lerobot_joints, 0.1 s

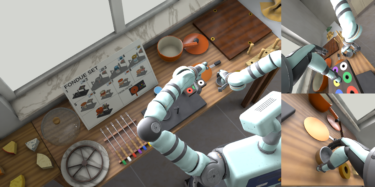R joints 122 39 -123 112 -144 63 -76, 524 -72 21, 0 0 -100, 100 -8 0, 64, tips 13 1 105, 18 77 105, 4 78 105. L joints -41 143 66 109 138 -33 -1, 489 90 243, 11 -17 -98, -53 83 -20, 81, tips 13 10 103, 18 -89 104, 3 -90 105. Torso joints 183. Base. Camera -144 516 1558, 43 -9 -90, -30 -95 -5
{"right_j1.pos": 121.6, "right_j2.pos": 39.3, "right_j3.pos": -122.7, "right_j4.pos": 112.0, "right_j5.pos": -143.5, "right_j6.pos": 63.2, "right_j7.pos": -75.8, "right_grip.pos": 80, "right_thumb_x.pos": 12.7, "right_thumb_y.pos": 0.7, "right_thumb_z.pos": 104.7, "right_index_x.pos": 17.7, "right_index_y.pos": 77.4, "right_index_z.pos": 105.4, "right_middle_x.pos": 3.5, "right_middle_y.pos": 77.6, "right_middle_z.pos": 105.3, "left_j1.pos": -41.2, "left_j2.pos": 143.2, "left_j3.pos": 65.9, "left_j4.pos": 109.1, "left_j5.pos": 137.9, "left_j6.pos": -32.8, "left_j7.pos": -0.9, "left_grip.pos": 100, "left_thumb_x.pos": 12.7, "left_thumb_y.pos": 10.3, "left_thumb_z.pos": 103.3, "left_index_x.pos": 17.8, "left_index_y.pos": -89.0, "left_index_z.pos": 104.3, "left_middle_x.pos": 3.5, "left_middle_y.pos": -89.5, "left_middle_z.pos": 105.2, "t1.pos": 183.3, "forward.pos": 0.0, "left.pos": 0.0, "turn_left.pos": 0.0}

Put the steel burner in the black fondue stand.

{"right_j1.pos": 121.6, "right_j2.pos": 39.3, "right_j3.pos": -122.7, "right_j4.pos": 112.0, "right_j5.pos": -143.5, "right_j6.pos": 63.3, "right_j7.pos": -75.8, "right_grip.pos": 69, "right_thumb_x.pos": 12.7, "right_thumb_y.pos": 4.0, "right_thumb_z.pos": 104.7, "right_index_x.pos": 17.7, "right_index_y.pos": 72.4, "right_index_z.pos": 105.4, "right_middle_x.pos": 3.5, "right_middle_y.pos": 72.5, "right_middle_z.pos": 105.3, "left_j1.pos": -41.2, "left_j2.pos": 143.2, "left_j3.pos": 65.9, "left_j4.pos": 109.1, "left_j5.pos": 137.8, "left_j6.pos": -32.8, "left_j7.pos": -0.9, "left_grip.pos": 100, "left_thumb_x.pos": 12.7, "left_thumb_y.pos": 10.3, "left_thumb_z.pos": 103.3, "left_index_x.pos": 17.8, "left_index_y.pos": -89.0, "left_index_z.pos": 104.3, "left_middle_x.pos": 3.5, "left_middle_y.pos": -89.5, "left_middle_z.pos": 105.3, "t1.pos": 183.3, "forward.pos": 0.0, "left.pos": 0.0, "turn_left.pos": 0.0}
